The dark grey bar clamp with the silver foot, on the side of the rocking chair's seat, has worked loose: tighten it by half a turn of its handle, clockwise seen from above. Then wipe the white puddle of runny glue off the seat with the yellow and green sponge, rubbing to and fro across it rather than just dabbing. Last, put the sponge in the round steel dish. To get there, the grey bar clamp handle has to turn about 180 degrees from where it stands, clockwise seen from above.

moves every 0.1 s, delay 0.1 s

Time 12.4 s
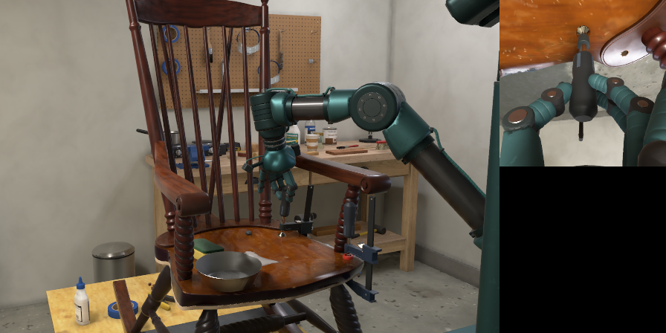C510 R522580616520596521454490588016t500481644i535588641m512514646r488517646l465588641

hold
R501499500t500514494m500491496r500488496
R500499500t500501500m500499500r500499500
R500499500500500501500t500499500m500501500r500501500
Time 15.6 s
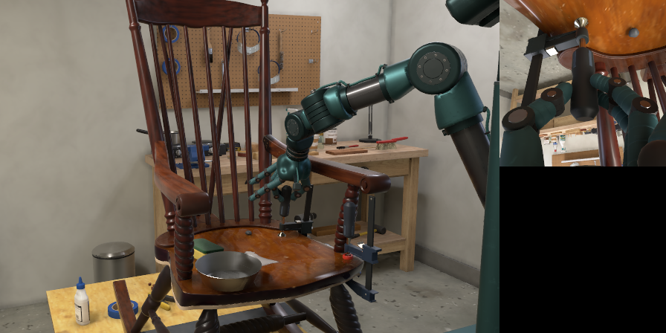C510 R523581616487586550401489492017t500481644i535601631m512515645r488518646l465599632

Rt500526487i500494505m500480491r500478491l500492506
R500500500499503500500i500494505m500480492
R499499500498510500500i500493505l500496503
R499499500496519501500
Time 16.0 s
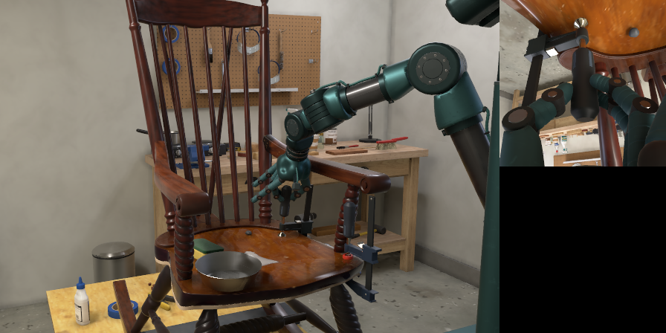C510 R523581616488586549401489495017t500481643i535593637m512515645r488517646l465589640

R498499500495525501500
R498499501495530501500i500496502
R498499501494533502500
R498499501494535503500t500525488i500496502l500499500
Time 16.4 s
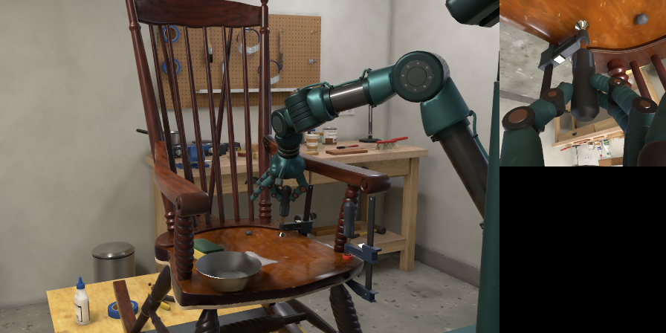C510 R523581616503589545405488530016t500482643i535587641m512515646r488517646l465589640

R499499501493535503500i500495503
R499499502494534503500
R499499502494533503500i500496502l500496502
R500499502495529502500i500498501l500494503
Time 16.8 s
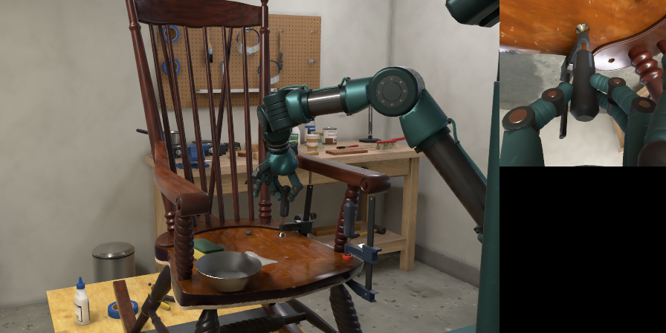C510 R522580616516593532430488570016t500481643i535582644m512515646r488517646l465588640

R500499502496524502500
R501500501497517501500i500499500m500480491r500480492l500495503
Rt500526487l500495502
hold
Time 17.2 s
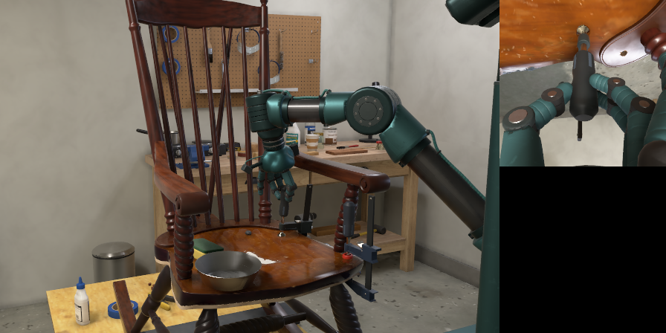C510 R522580617521595522453490588016t500481644i535580644m512515646r488516645l465582644

Ri500498501
hold
R502500499
hold
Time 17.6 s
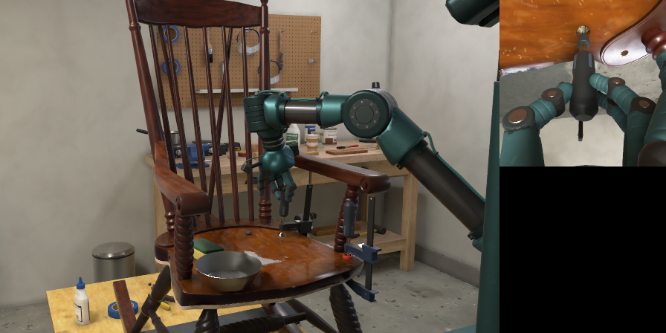C510 R522580616521595522454490588016t500481644i535578645m512515646r488516645l465578645

Rt500520491m500485494r500485495
R501500500500500500500t500507497m500495498r500495498
R500499501t500499500m500501500r500501500
hold
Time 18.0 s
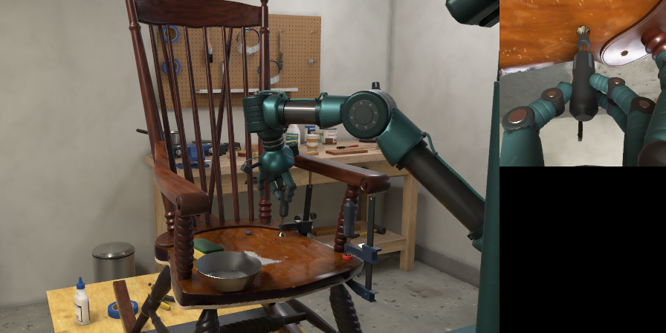C510 R521580616521595522454490588018t500480644i535578645m512515646r488517646l465578645

Rm500501500
Rt500500499m500501500r500501500
R501501500500499500500t500497500m500503500r500502500
R502501500501493498500t500493500i500508496m500509500r500507500l500508496
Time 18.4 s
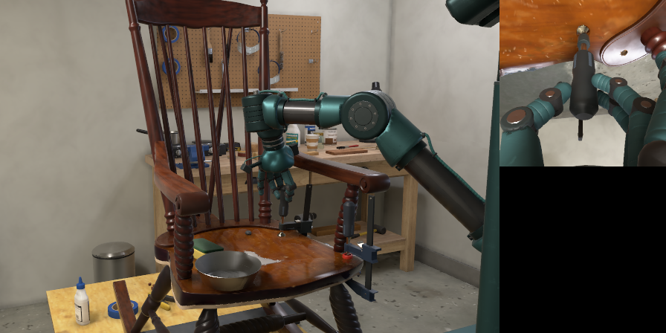C510 R521580616521595522454490588021t500478644i535578645m512517646r488519646l465578645

R502501500503486496500t500491500i500514492m500510500l500514493
R501501498504477496500t500494500i500515491l500514492
R500500498504471497500t500497500i500513491m500503500l500513491
R501499498505467497500i500512491l500512491
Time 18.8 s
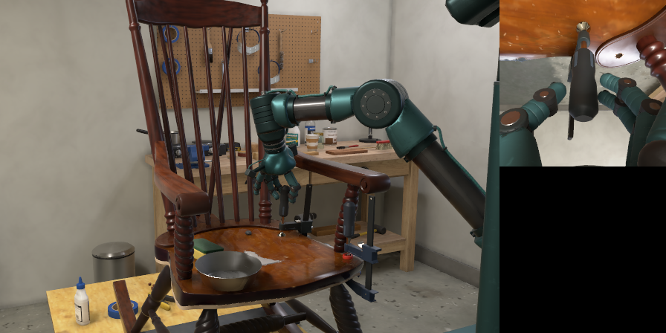C510 R522581617520593530435490575036t500472644i535591638m512527646r488525646l465591638

R501500498506464497500i500509493
R502500498506462497500i500506495l500506495
R502499498506462497500i500503497
R502500499506465498500
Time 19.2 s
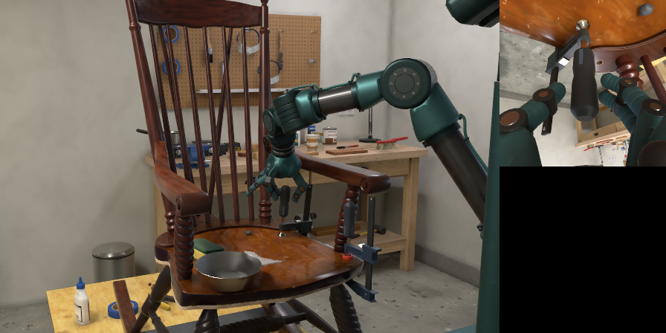C510 R522581616506590544407490534036t500471644i535601630m512527646r488526646l465601630

R502500499506468499500l500501499
R502500500505473499500
R501499499504479499500
R501500500502488500500
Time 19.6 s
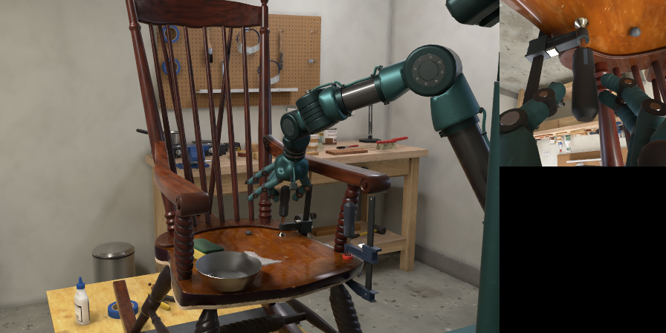C510 R523581616489586550401491492036t500471644i535602629m512527646r488526646l465602629

hold
hold
R500499500500500500500
hold
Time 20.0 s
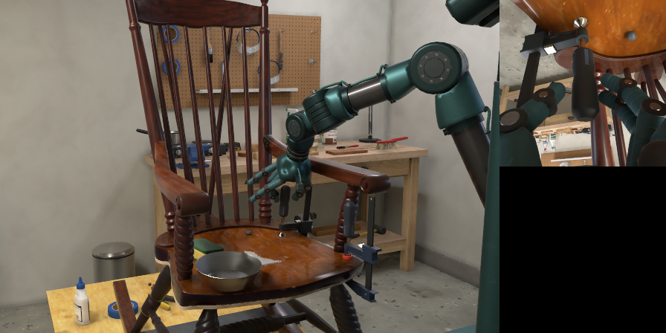C510 R523581616485585550401491485036t500471644i535602629m512527646r488526646l465602629

hold
R499500500500500499500t500503500m500497500r500498500
R499500499t500506500m500494500r500494500
Rt500510500m500491500r500491500
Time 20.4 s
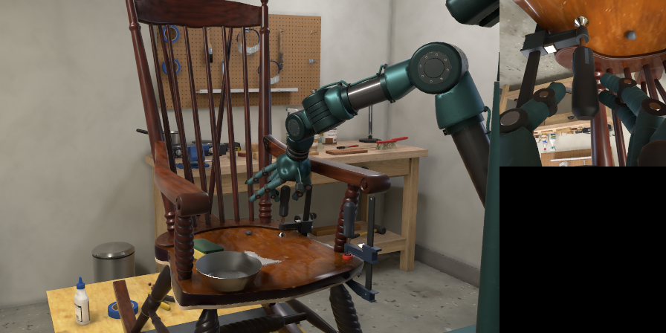C510 R523580616486586550401492485035t500472644i535602629m512525646r488525646l465602629

Rt500511500m500489500r500489500
Rt500511500m500489500r500490500
Rt500505498i500500501m500497499r500497499l500499501
R500501501t500514494i500498502m500491496r500489495l500496504
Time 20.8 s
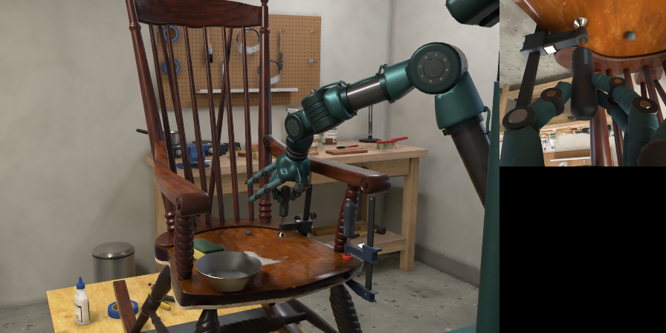C510 R522580616486586550401492485019t500480645i535603629m512517647r488518647l465602629

R500501501t500523487i500494505m500483491r500481490l500494505
Rt500525487i500494505m500481491r500480490l500494505
R500500500500501500500t500526487i500494505m500479491r500477490l500494505
R499500500499507500500i500494505l500494505
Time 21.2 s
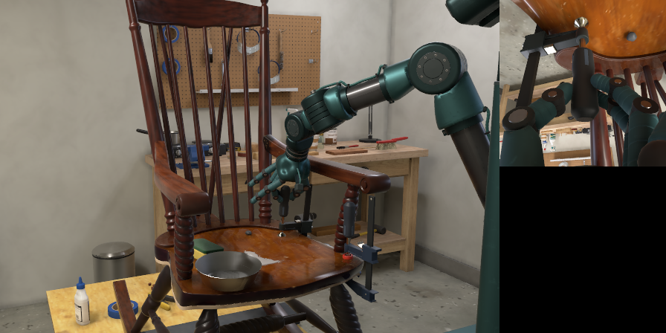C510 R523581616486586550401492485016t500482643i535598633m512516645r488517646l465597634

R499499500497513500500i500493505l500493505
R499499500496519501500i500493504
R499499501495523501500i500493504
R498499501494528502500i500493504l500496502
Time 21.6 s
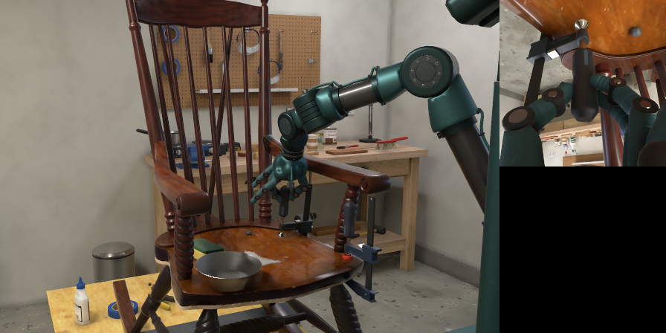C510 R522581616496588547401491508016t500482643i535588640m512516645r488517646l465589640

R498499502494530502500i500493504l500495503
R499499501494532503500i500493504l500495503
R499499501494533503500i500493503r500478491l500495503
R499499501494533504500
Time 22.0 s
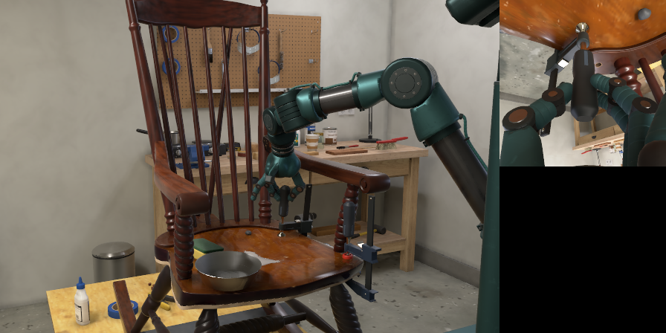C510 R522581616509591540411490544016t500482643i535582643m512516645r488517646l465585642

R499499502494532504500
R500499502494529504500
R500500502495526503500
R501500501496523503500
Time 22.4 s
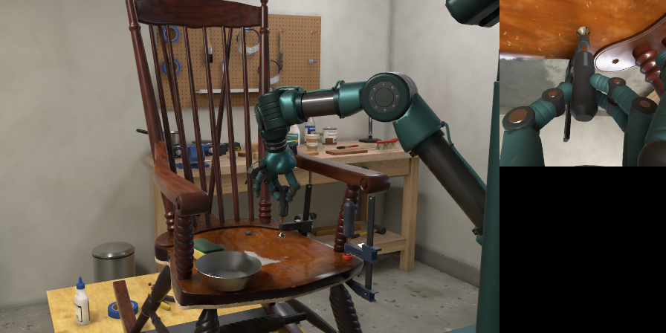C510 R521580616517595526437490577016t500482643i535578645m512515645r488516646l465582644

R501500501497518502500
R501500501498511501500
hold
R502500500500502500500
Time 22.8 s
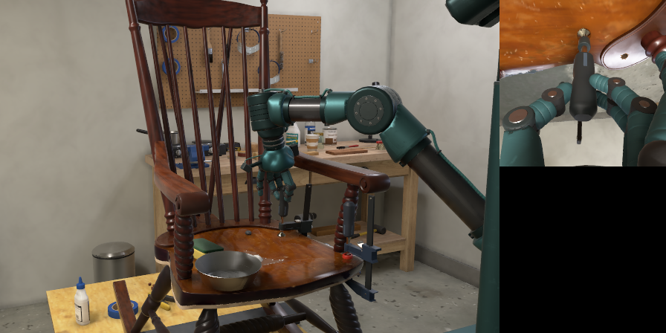C510 R521580617519596519454491588016t500481644i535578645m512515645r488516645l465582644

hold
hold
hold
hold
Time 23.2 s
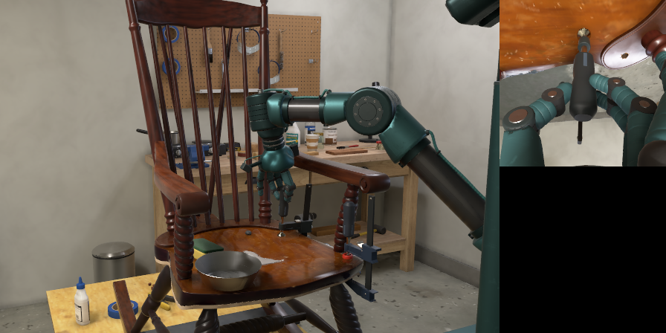C510 R521580616520596520454491589016t500481644i535578645m512515645r488516645l465582644

hold
hold
R501500500t500521491m500486494r500484494
R500499500500500500500t500507497m500495498r500494498
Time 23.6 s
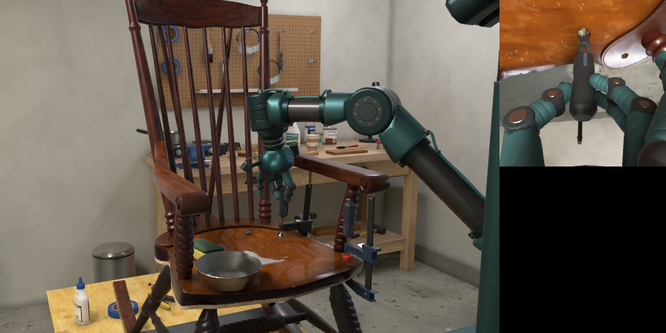C510 R521580616520596520454491589016t500481644i535578645m512515645r488516645l465582644

R500499501t500499500m500501500r500500501
R500500501r500501500
Rm500501500
R500500499499499500500t500500499m500501500r500501500
